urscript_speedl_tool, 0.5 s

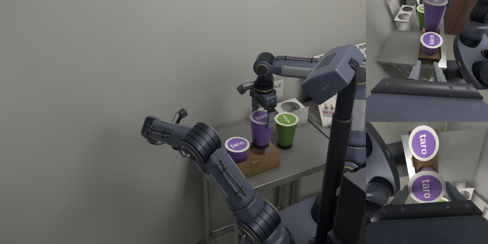R 228 1061 1475, -1 100 0, -41 0 91, 93. L -2 1105 1388, 72 62 32, 41 0 -91, 32. Base. Camera 1283, -4 58 81, 100 6 0

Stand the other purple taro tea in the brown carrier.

speedl(in_tool([0.002, 0.000, 0.107, 0.00, 0.00, 0.00]), a=5) # right
rq_move(49) # right
speedl(in_tool([0.000, 0.000, 0.000, 0.00, 0.00, 0.00]), a=5) # left
rq_move(182) # left
set_base([0.000, 0.000, 0.000])
